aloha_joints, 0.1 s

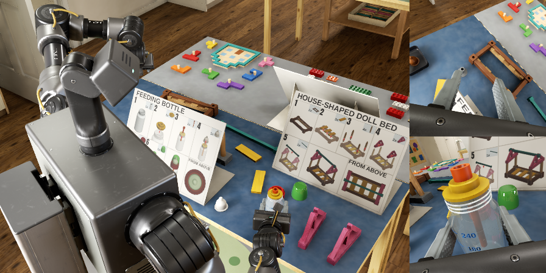R joints 13 9 -39 82 -6 -7 -166, 565 23 72, 74 65 -19, 66 -75 0, 59. L joints 136 69 -144 112 -81 -34 7, 462 647 340, 36 61 -71, 85 -52 -2, 48. Torso joints 794. Base. Camera -191 -753 1197, 43 66 -61, 81 -58 -6
[2.366, 1.200, -2.511, 1.954, -1.415, -0.599, 0.116, 0.43, 0.220, 0.149, -0.686, 1.430, -0.111, -0.116, -2.889, 0.54, 0.794, 0.000, 0.000, 0.000]

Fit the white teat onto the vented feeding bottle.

[2.311, 1.025, -2.501, 2.022, -1.430, -0.509, 0.323, 0.43, 0.220, 0.150, -0.686, 1.432, -0.112, -0.118, -2.888, 0.41, 0.794, 0.000, 0.000, 0.000]
